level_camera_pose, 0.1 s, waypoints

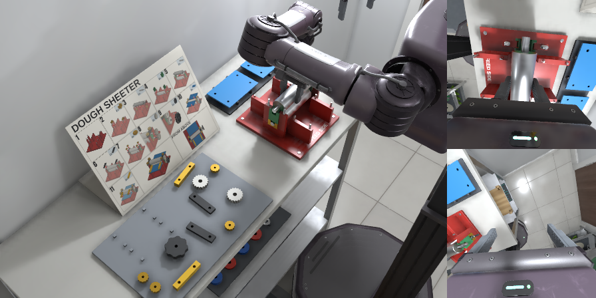R 430 989 1393, 1 100 0, 86 0 51, 110. L 203 1088 1101, -1 100 0, -77 0 64, 43. Base. Camera 1206, 0 77 63, 100 0 0
R608747598501600500586500551110 L551772525499600500423500564043 B500500500

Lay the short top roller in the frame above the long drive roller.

L551774525499600500423500564034
